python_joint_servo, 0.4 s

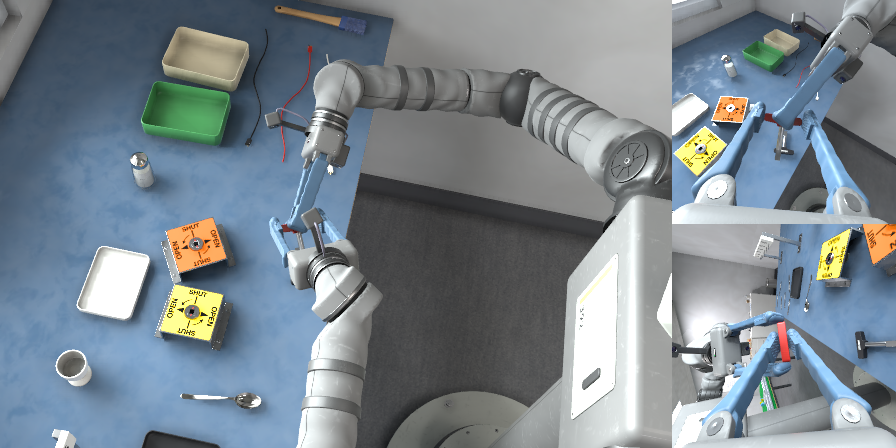R joints 30 48 -26 93 -85 84 -21, 537 -187 196, 10 94 -33, 25 -34 -91, 10. L joints 75 19 -88 107 57 -53 51, 534 -179 208, 42 -71 -57, -88 -47 -6, 58. Camera 425 415 1368, 4 -46 -88, -98 -18 6
right.servo_j([0.523, 0.840, -0.446, 1.615, -1.480, 1.460, -0.360])
right.gripper.move(0.010)
left.servo_j([1.316, 0.323, -1.528, 1.862, 0.991, -0.918, 0.893])
left.gripper.move(0.058)

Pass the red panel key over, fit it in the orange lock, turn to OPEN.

right.gripper.move(0.000)
left.servo_j([1.319, 0.339, -1.525, 1.883, 0.996, -0.924, 0.898])
left.gripper.move(0.074)
